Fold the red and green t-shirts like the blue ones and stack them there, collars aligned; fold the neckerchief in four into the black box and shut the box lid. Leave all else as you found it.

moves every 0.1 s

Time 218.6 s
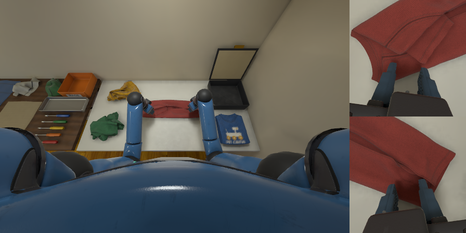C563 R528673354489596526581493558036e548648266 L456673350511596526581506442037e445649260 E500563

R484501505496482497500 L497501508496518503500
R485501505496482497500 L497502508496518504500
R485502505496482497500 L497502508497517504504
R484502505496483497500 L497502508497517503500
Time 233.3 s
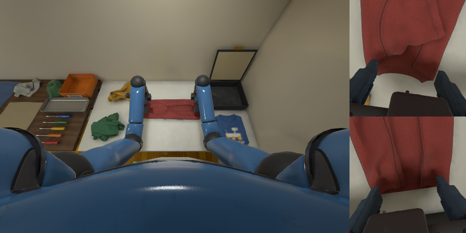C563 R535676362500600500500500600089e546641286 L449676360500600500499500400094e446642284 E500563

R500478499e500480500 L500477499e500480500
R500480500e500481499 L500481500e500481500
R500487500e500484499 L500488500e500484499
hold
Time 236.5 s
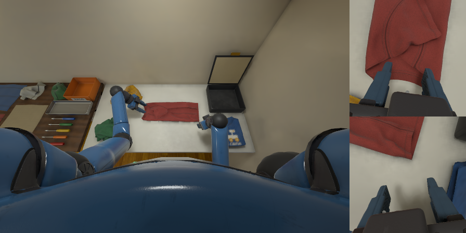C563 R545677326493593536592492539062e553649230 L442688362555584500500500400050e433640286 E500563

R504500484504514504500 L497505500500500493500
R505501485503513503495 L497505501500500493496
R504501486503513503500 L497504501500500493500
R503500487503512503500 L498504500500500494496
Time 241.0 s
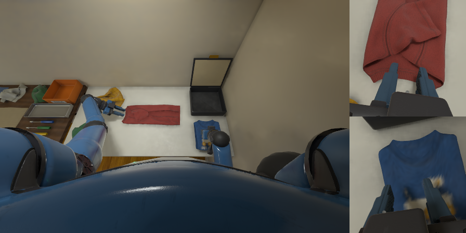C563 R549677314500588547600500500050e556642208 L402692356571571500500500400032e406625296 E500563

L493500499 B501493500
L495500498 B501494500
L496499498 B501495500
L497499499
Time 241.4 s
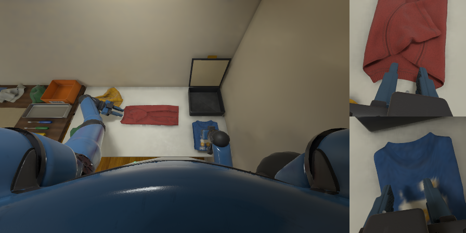C563 R549677314500588547600500500050e556642208 L399693355571571500500500400032e405624296 E500563

L498500500
hold
hold
hold
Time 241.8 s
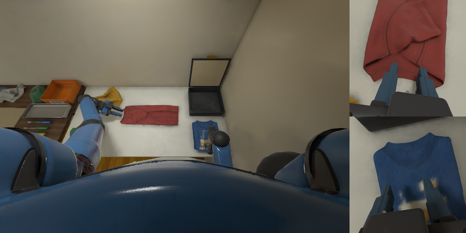C563 R549677314500588547600500500050e556642208 L399693355571571500500500400032e404623296 E500563

hold
hold
L501501500
L502503500500500500503
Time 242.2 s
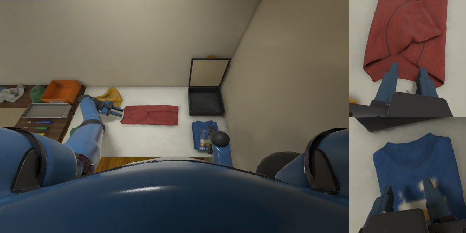C563 R549677314500588547600500500050e556642208 L399693355571571500500500400032e404623296 E500563

L503505499
L505506499
L506507500
L507508500500500500505
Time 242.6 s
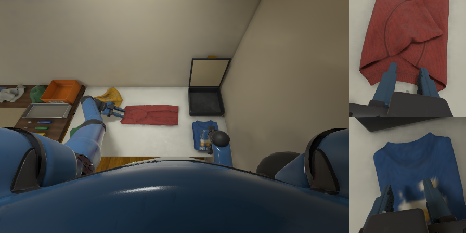C563 R549677314500588547600500500050e556642208 L401696355571571500500500400035e405624296 E500563

L506507499
L505507499
L504505499
L503503499
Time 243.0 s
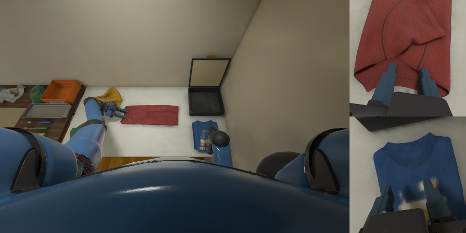C563 R549677314500588547600500500050e556642208 L403698354571571500500500400037e406625296 E500563

hold
hold
L500502500500500500493
hold
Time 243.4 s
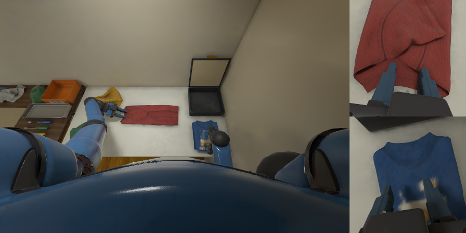C563 R549677314500588547600500500050e556642208 L403699355571571500500500400037e406625297 E500563

hold
L501502500500500500504
hold
hold
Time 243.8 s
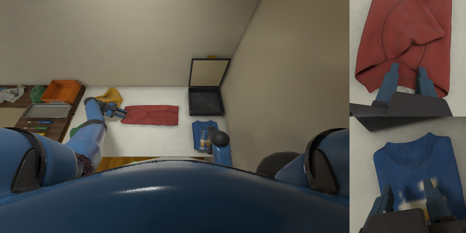C563 R549677314500588547600500500050e556642208 L404699355571571500500500400031e406624297 E500563

L500502499500500500494
hold
hold
hold
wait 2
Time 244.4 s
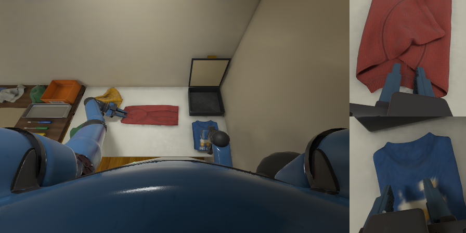C563 R549677314500588547600500500050e556642208 L403699355571570500499500400024e406624297 E500563

L500502500499500501493
hold
L500502500500500500500
hold
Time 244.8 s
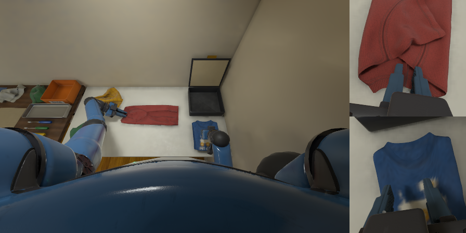C563 R549677314500588547600500500050e556642208 L403699355571571500499500400017e406624297 E500563

L500502500500500500494
hold
hold
hold
L500502499500499501496
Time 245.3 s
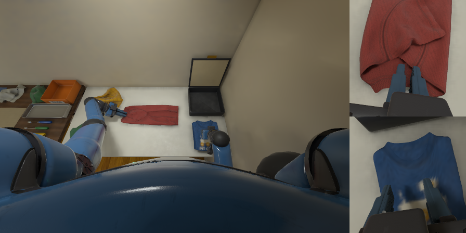C563 R549677314500588547600500500050e556642208 L403699355571570500499500400012e406624297 E500563

hold
L500502499500500500500
hold
L501502500499500500495
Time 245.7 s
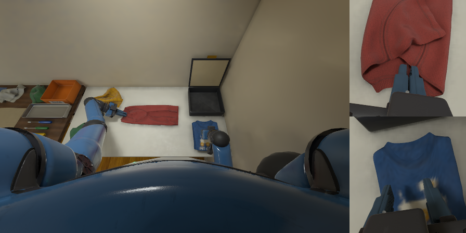C563 R549677314500588547600500500050e556642208 L403699355571571500500501400006e406625296 E500563

hold
L500502499
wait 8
L500501500
L500497500502500502500
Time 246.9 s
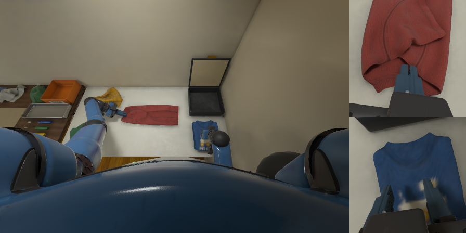C563 R549677314500588547600500500050e556642208 L403699355571571500500500400002e406625297 E500563

L500492500504500504500
L501490499505500504500
L502489499505500504500
L503489500504500505500
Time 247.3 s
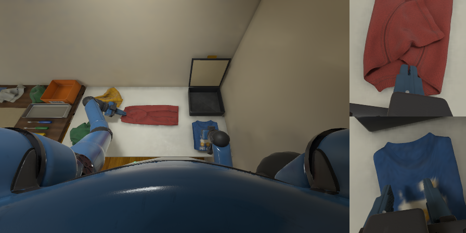C563 R549677314500588547600500500050e556642208 L404695354567574504500506400002e412632289 E500563

L503488500504500506500
L504487500504499506500
L505487499504499505500
L506487500504499506500
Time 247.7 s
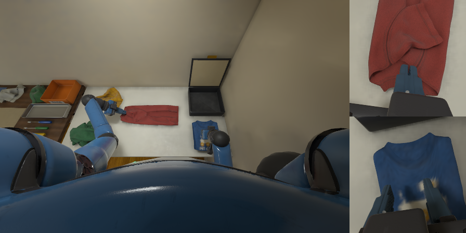C563 R549677314500588547600500500050e556642208 L406689354559580510500513401002e418638283 E500563

L507486500505499506500
L508485500505499507500
L510485500504499507500
L511486500504499507500
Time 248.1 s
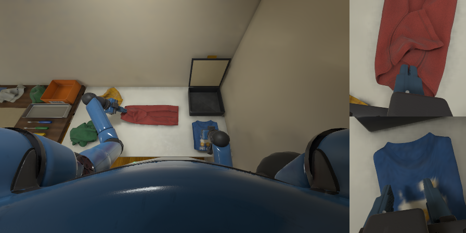C563 R549677314500588547600500500050e556642208 L409683354549585517500520402002e424642278 E500563

L512486500504498507500
L513485500504498507500
L515485500504498508500
L517486500503498508500
